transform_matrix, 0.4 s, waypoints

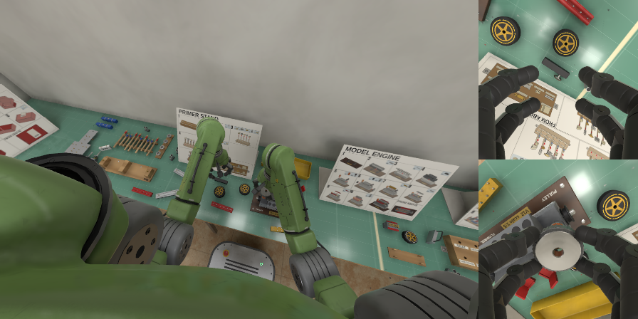R 383 -22 157, -2 0 -100, 52 85 -1, 33, tips 19 -25 146, 18 24 146, -18 25 146, -18 -25 146. L 401 189 192, -1 0 -100, -50 87 1, 38, tips 19 27 146, 18 -27 146, -18 -26 146, -18 27 147. Base. Camera 98 18 843, 50 13 -85, 26 -97 0
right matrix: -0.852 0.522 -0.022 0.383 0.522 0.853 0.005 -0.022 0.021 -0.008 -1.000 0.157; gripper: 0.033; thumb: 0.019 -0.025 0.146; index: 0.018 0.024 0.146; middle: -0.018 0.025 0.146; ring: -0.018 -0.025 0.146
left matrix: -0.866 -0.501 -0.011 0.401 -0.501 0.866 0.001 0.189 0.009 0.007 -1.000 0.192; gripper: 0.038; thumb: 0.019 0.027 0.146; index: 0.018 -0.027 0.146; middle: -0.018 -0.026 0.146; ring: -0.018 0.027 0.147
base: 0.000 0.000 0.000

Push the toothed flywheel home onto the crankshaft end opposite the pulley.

right matrix: -0.852 0.522 -0.022 0.381 0.523 0.853 0.005 -0.023 0.021 -0.008 -1.000 0.151; gripper: 0.018; thumb: 0.018 -0.014 0.143; index: 0.019 0.008 0.141; middle: -0.017 0.007 0.140; ring: -0.017 -0.006 0.140
left matrix: -0.866 -0.501 -0.012 0.401 -0.501 0.866 0.002 0.189 0.009 0.007 -1.000 0.191; index: 0.018 -0.027 0.147; middle: -0.018 -0.027 0.147; ring: -0.018 0.026 0.146
